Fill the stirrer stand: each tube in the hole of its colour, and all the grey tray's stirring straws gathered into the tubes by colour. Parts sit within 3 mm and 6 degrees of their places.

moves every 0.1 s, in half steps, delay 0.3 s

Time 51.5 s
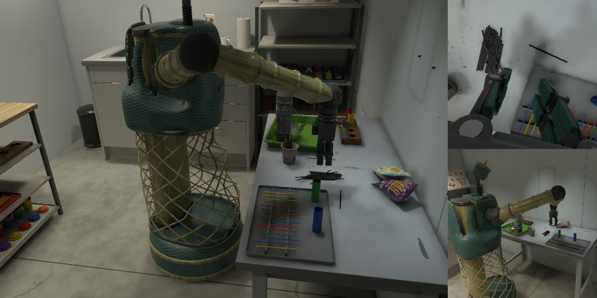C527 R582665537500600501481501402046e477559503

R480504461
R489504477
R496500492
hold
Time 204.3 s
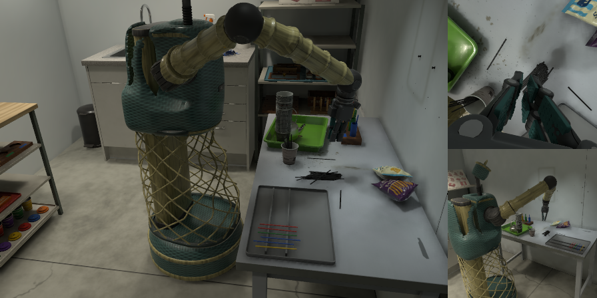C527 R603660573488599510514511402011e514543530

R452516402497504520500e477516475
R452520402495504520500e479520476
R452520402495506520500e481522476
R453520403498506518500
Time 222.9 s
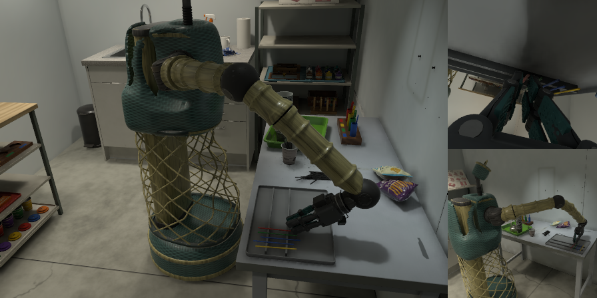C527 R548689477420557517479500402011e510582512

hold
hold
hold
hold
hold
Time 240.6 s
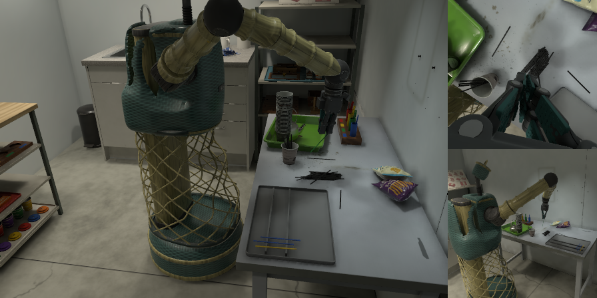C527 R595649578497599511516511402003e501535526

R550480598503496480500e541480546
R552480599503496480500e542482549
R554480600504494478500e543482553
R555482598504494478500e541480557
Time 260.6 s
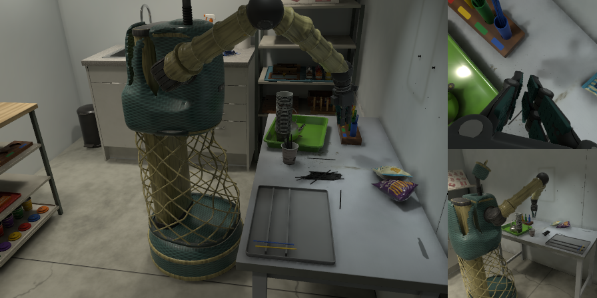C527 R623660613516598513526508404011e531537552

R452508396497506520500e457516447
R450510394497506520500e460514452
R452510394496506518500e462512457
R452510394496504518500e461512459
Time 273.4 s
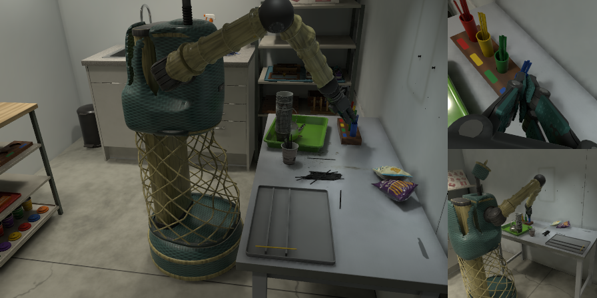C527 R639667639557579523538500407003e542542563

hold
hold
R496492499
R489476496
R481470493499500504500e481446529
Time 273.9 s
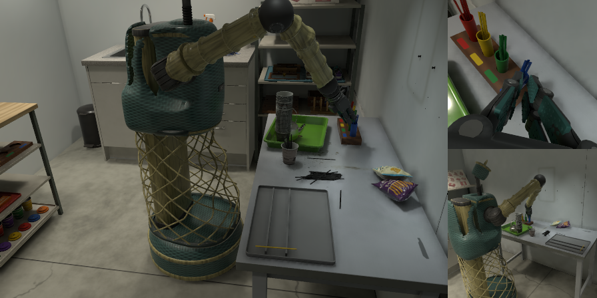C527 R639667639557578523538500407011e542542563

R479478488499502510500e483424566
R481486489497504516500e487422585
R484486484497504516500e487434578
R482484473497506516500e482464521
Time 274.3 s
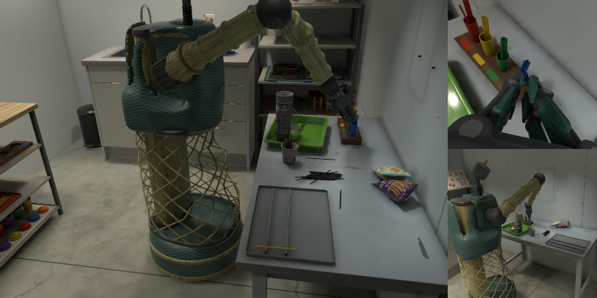C527 R636663638556580523538501407011e538532569

R477486462498506518500e478502454
R471490456499504521500e475526413
R462492438498504523500e468538391
R453494418497506527500e459542386
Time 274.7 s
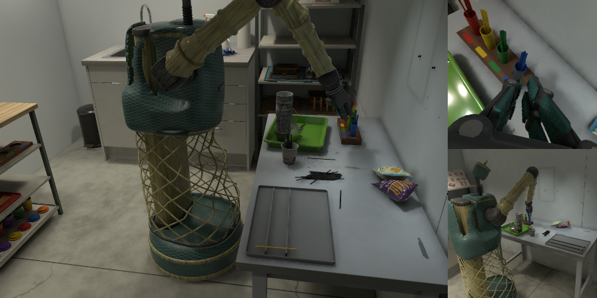C527 R632660633547586519534503406011e534524573

R447496403496508528500e454538397
R449500397497508527500e453532411
R452502396496506524500e453526424
R452504394496506524500e454524433
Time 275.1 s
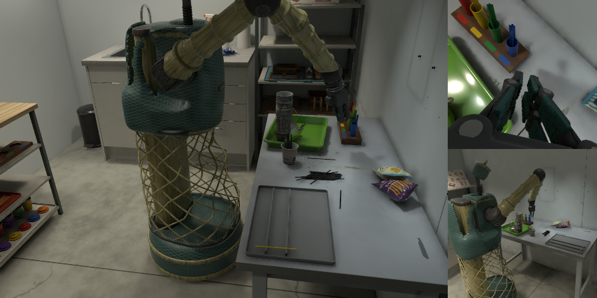C527 R623658618532593517529507405011e526531551

R450506394496506524500e454522439
R452508394496506522500e455520446
R455510393497506520500e458520451
R455510393497506520500e460518456
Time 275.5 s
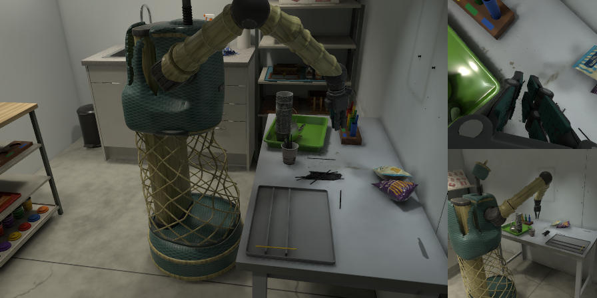C527 R612658596515598514523510403011e515536536

R452512394495504520500e461518461
R455514393495504520500e464518464
R455514393495506520500e467518467
R455514393495506520500e470518470
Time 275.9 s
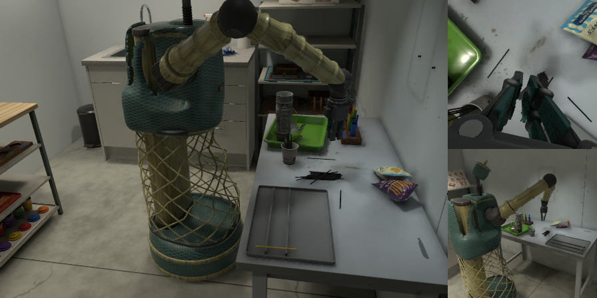C527 R602660573501599512518512402011e506540526

R455514393495506520500e473520474
R457514394495504520500e476518477
R455514393495504520500e480520478
R457516394495506520500e483518481
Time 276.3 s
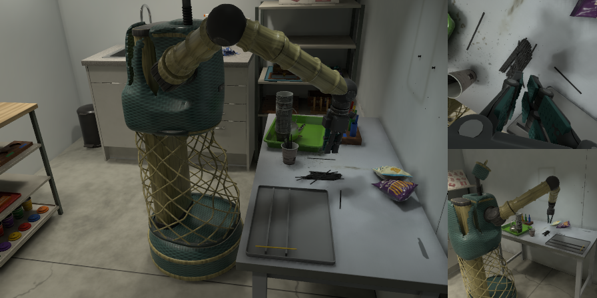C527 R593663554490599511514512402011e500543520

R457516394495506520500e487520483
R455516393495504520500e491522484
R456518396495504520500e494522487
R455518393495506521500e500526489
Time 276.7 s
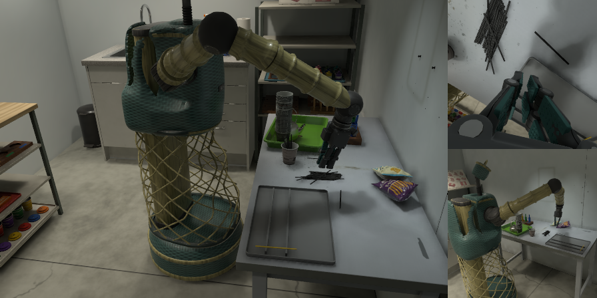C527 R584666531476597510509513401011e495548515

R455518393495506521500e505526491
R456518396495504521500e509528493
R454520395494504523500e515534493
R454520395494506523500e521538495
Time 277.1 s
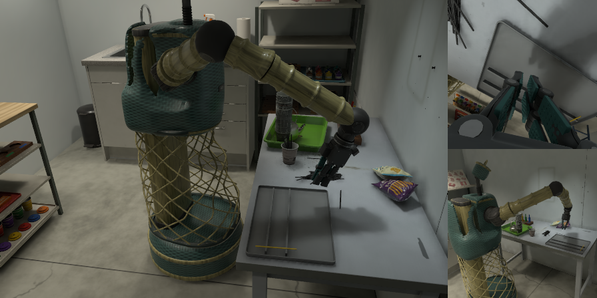C527 R574669509463592510503512401011e493553512

R454520395493506525500e529544497
R454522397493506527500e534552499
R456522402494506530500
R457522411493506532500
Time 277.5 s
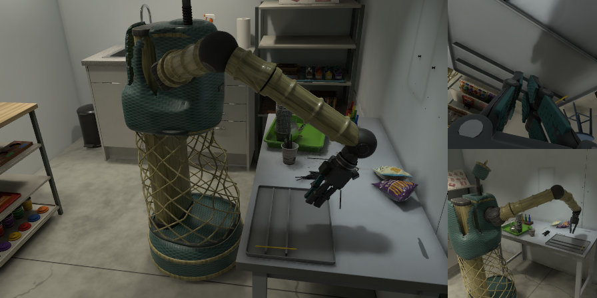C527 R564673486449586510498510401011e495560510

R462520427493506532500
R467518444492506529500
R477514464493506527500
R484510480493504525500
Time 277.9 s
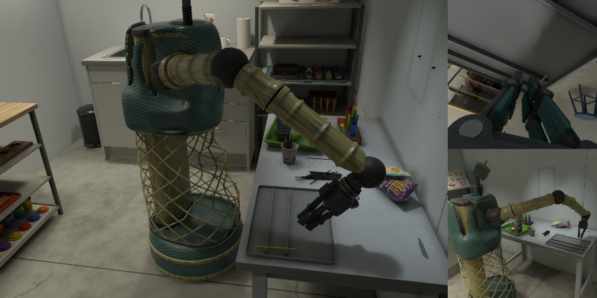C527 R555678466433574511491507401011e504572511

R494504494497502516500
R498500499
R500498500497500501500
hold
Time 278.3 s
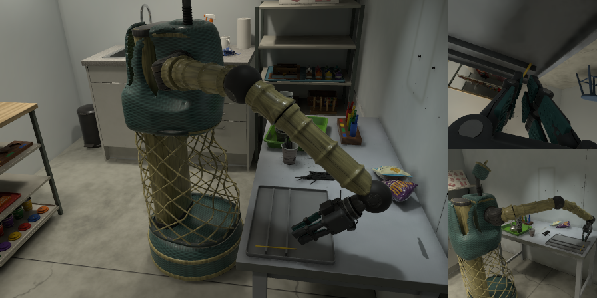C527 R549681457420558513485501401011e514587514

R499502502
R490512503
R480526503e489508490
R478532503e485512488
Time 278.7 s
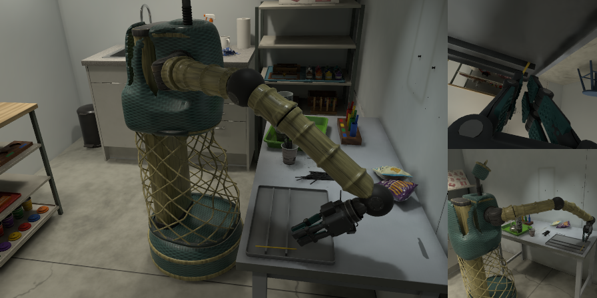C527 R549681456419558513485500401011e514587514

R485530501
R493518502
R497506503
hold
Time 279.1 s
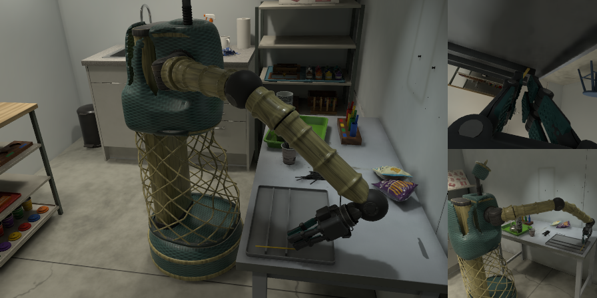C527 R545687457419557512485500401011e512589512

hold
R500498500500500500496
hold
hold
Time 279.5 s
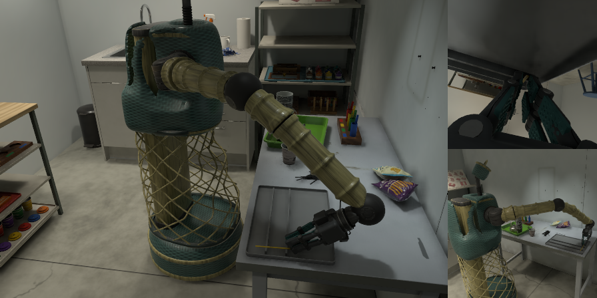C527 R545689457419558512485500401011e512589512

hold
hold
hold
hold
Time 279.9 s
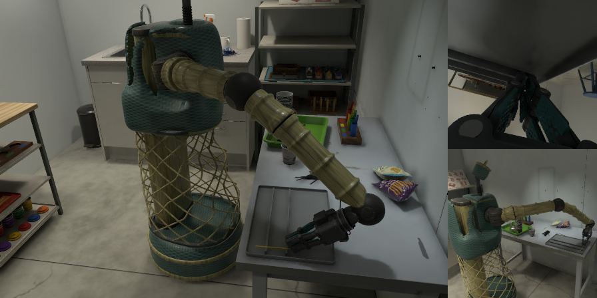C527 R545689457419558512485500401003e512590512

hold
R501498503
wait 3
R500482500
R501464503
R503456510501498490500
R507456517503494480500
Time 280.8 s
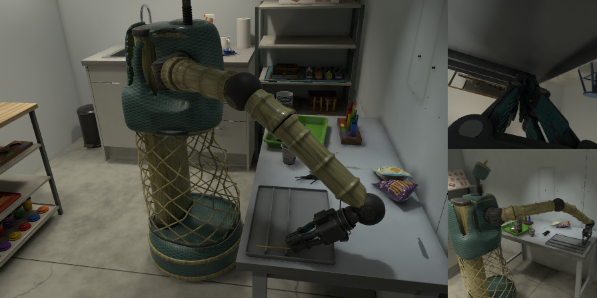C527 R545689457419558512485500401003e512590512

R513452534502494475500
R522452552503494473500e441420488
R531452570504494472500e438424489
R534454584504494472500e441428494
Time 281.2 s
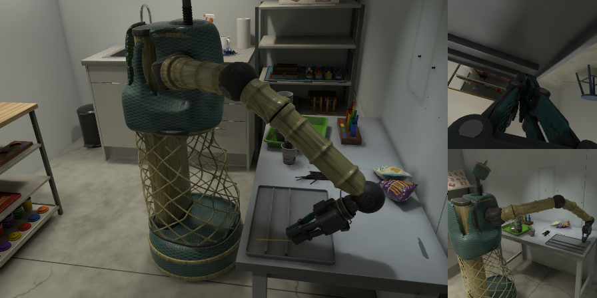C527 R545681459423563511487502401003e507579511

R536456595503494473500e449434499
R539460601504494476500e457444502
R540464603504496478500e466454505
R542468604504496478500e474460508
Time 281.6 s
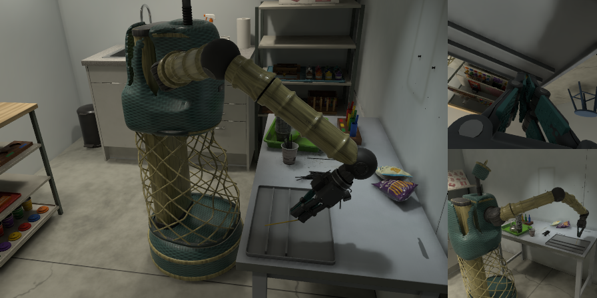C527 R551671473437577509493506400003e495562509

R542470604505496480500e482466509
R541472606505496480500e488470509
R541474606505496480500e494472511
R542476604504496482500e500474513
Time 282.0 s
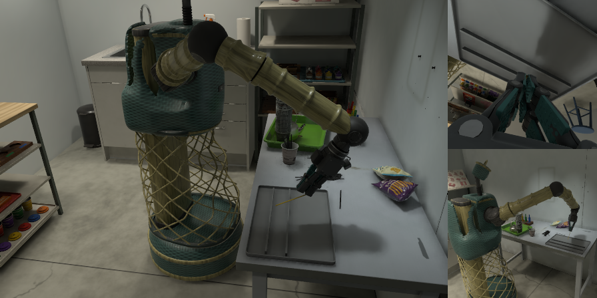C527 R561663497453588508500509400003e486549511

R544476604504496482500e505476515
R545478607504498482500e509476518
R543478606504498482500e514478520
R545478607502496484500e518478521
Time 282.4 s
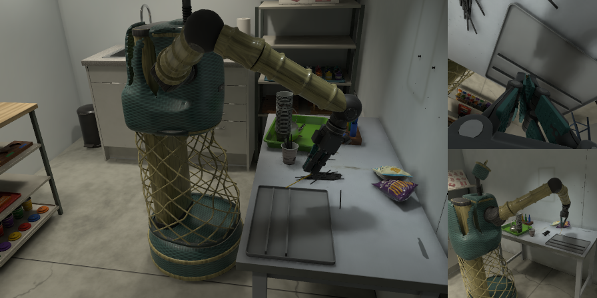C527 R570657519464593508505510401003e486543514

R544480604502496484500e522480522
R543482606504496482500e524482523
R544482604504496482500e527480526
R545482607503496484500e534480531
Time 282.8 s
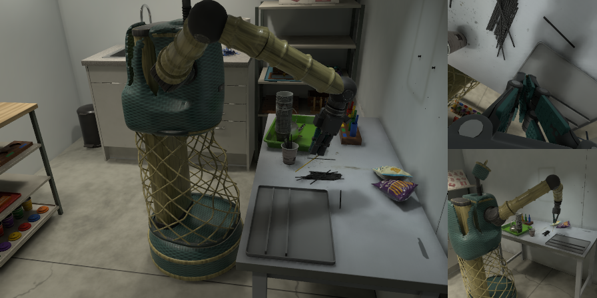C527 R578653539475596508508511401003e489539517

R545482607503496484500e536482532
R545484607503496484500e537482534
R546484603504496482500e538482537
R548484606504496482500e541484540
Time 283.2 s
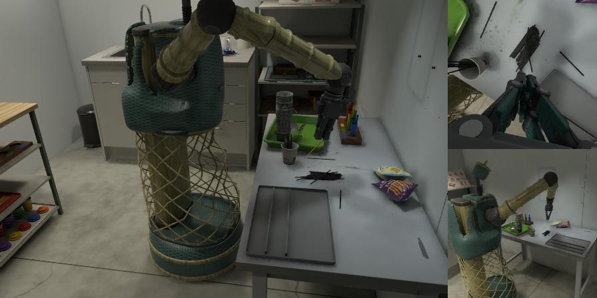C527 R589649565488599509514511402003e497533526

R548486606504496482500e542484544
R548486606504496482500e543484547
R548486604504496482500e543484551
R548486604504496482500e545484554
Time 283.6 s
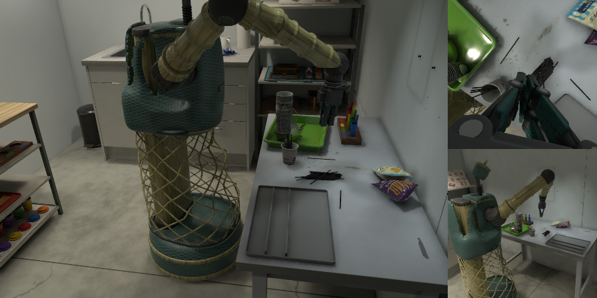C527 R598645587500599511518510402003e506529535

R550486605502496482500e545484558
R550486605503496480500e544484562
R553488603503496480500e543484566
R553488601503496480500e541484570
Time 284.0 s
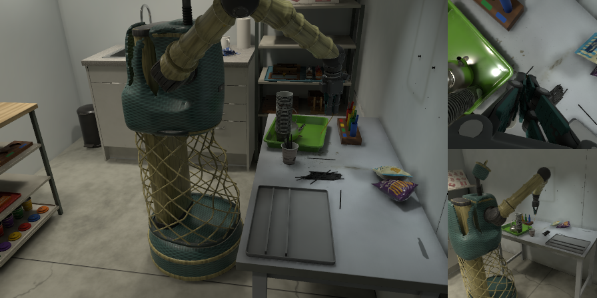C527 R609642609512598513523510403003e516525547

R555488602504494478500
R555488602504494476500
R559488599505494474500e534480584
R561488593506492472500e531482587
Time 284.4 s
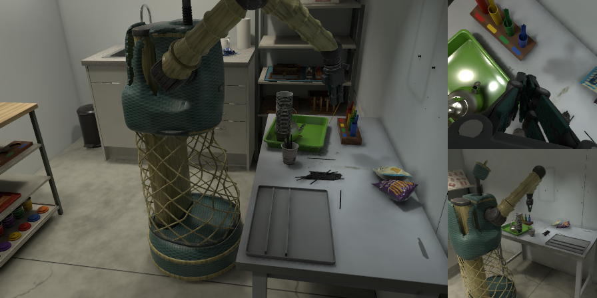C527 R619639628524596514526508404003e523522558

R559490580504492472500e523476591
R555492566504494472500
R547496548503494473500
R538498530504494476500
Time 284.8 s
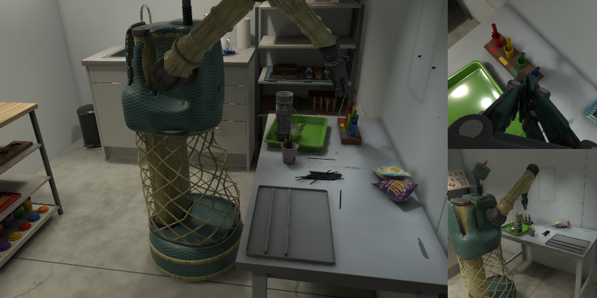C527 R632636652542589519533504406003e531516581

R523498514503496486500
hold
R503500497
hold
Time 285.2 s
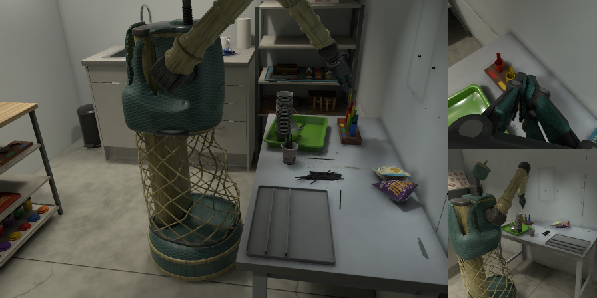C527 R642635661556580523538500407003e532510600

hold
hold
R499500497
R499502497
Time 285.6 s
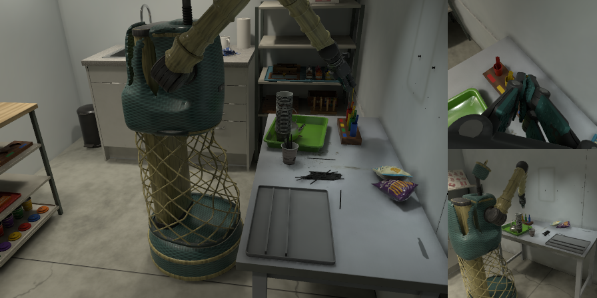C527 R642635661557579523538500407003e532510601

hold
hold
hold
hold
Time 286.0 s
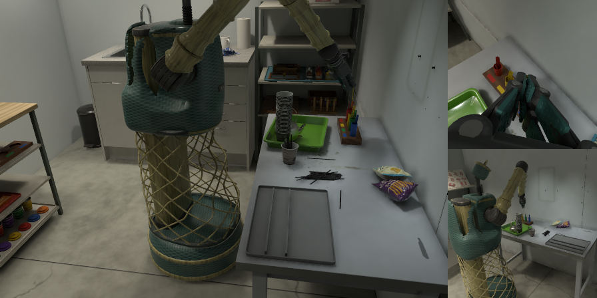C527 R642635660557579523538500407003e532510602

R506510513498488499500
R513520528499476497500
R519526530499472497500
R517528529498472499500
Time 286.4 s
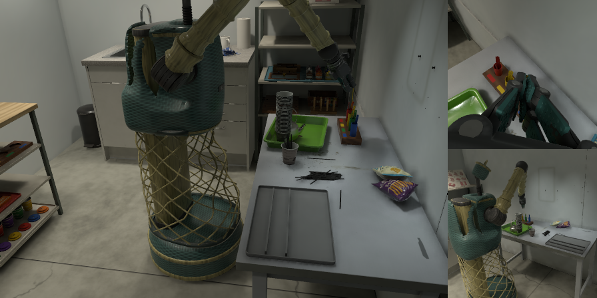C527 R642636661557579523539499408003e532510602

R511532523498480499500e537570443
R508542513501490498500e527542488
R504550508501496498500e519518524
R501558504e517506542
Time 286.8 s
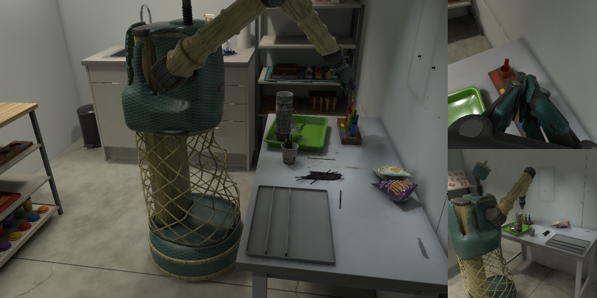C527 R645642667551579533556498417003e540524587

R498564499e517500559
R498568499e518490589
R497566501e513478625
R497556501e506478646
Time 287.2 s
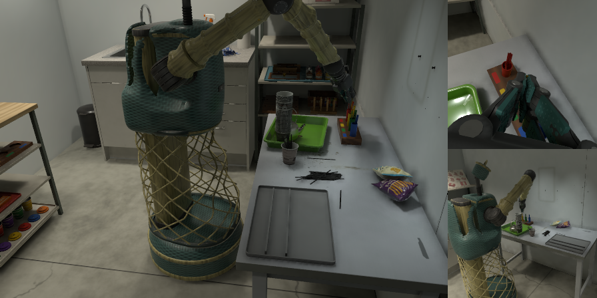C527 R646653669551579534559497419003e545531589

R497536501e502490598
Re501496558
R501506496500500500500e499500521
Re499498504
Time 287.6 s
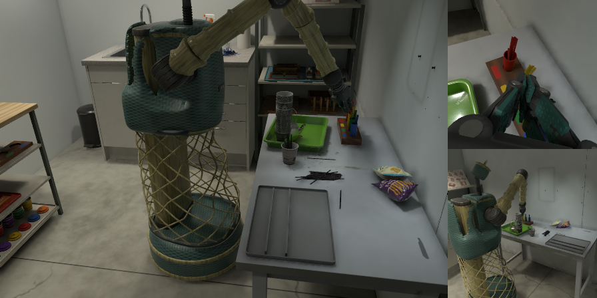C527 R646666669551579535559498419003e548528615

R499500502e501500498
R499500502e501500498
hold
R500500500500500500508
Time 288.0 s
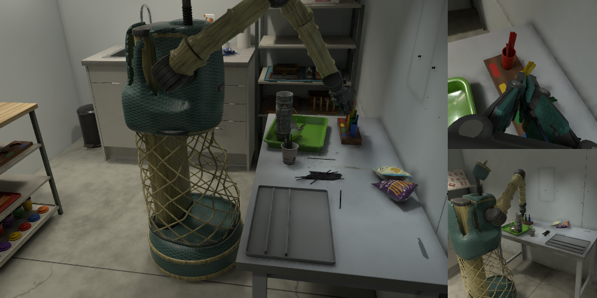C527 R646667668551579535559498419003e548528617

R499498497
hold
R500500500
hold
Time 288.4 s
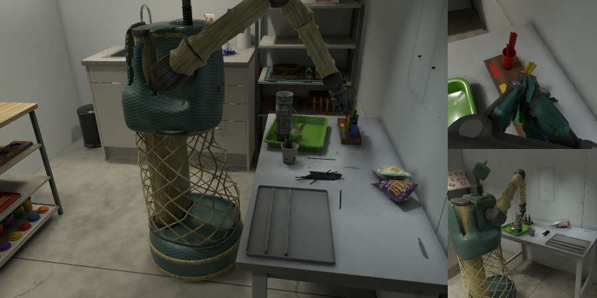C527 R646667668551579535559498419007e548528617

R495488496e494492487
R486472491e485484463
R477452486e477474439
R472438482
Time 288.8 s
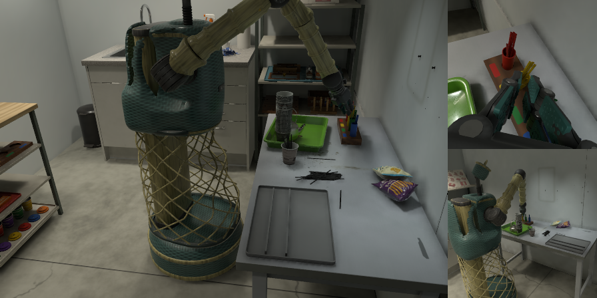C527 R646667668551579535559498419014e548528617

R466426477e459468399
R457414470e445468390
R458414475e447476390
R466430477500500500500e457488404
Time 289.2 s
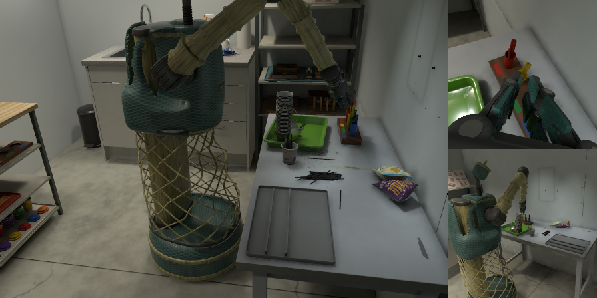C527 R640654664551579534559497419014e541520600

R482460485e474496440
R493488495
R499500502
hold
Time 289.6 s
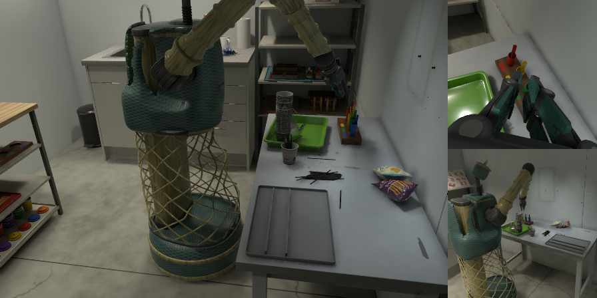C527 R632639659551579534559497419014e531515583

R501498498500500500540
R500500500500500500540
R500500500500500500540
R499500502500500500540
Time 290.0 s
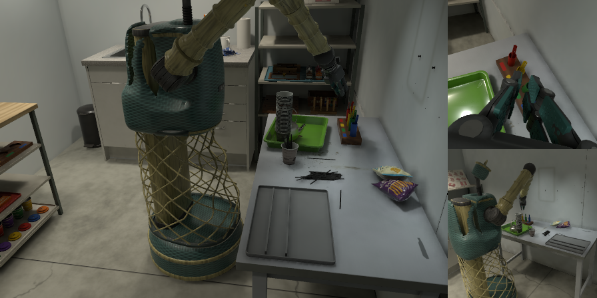C527 R632639659551579534559497419014e531516582

R501498503500500500540
R501500503500500500540
R500500500500500500540
R500500500500500500519
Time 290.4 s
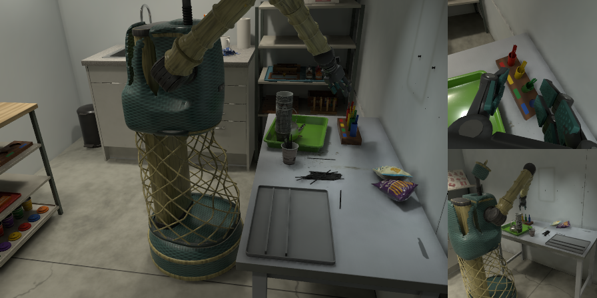C527 R632639659551579534559497419060e531516582

hold
hold
hold
R498500499
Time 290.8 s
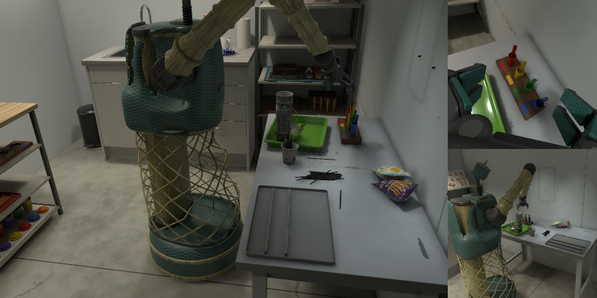C527 R633639659551579534559497419112e531516582

hold
hold
hold
hold
hold
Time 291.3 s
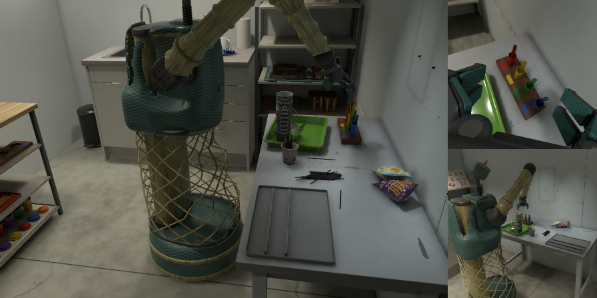C527 R632639659551579534559498419112e531516582

hold
hold
hold
hold
